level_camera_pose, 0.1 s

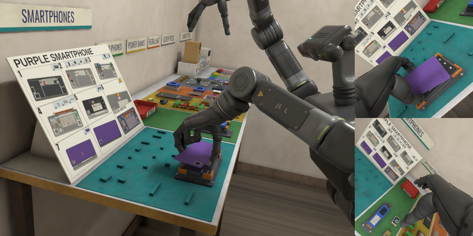R 107 45 1027, 0 100 0, -100 0 3, 96, tips 15 -12 123, 21 106 124, 4 106 125, -13 107 122, -28 104 102. L 82 327 705, -1 100 0, 87 1 -49, 69, tips 15 -4 124, 24 -88 125, 6 -88 125, -10 -43 56, -22 -42 51. Base. Camera 386, 3 32 95, 100 -9 0
R527511507500600500400500503096t500500500i500500500m500500500r500500500l500500500 L520582426499600500587501451069t500500500i500500500m500500500r500500500l500500500 B500500500

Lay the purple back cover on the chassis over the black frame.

L523584430499600500594501467055t500490500i500504500m500504500l501500500
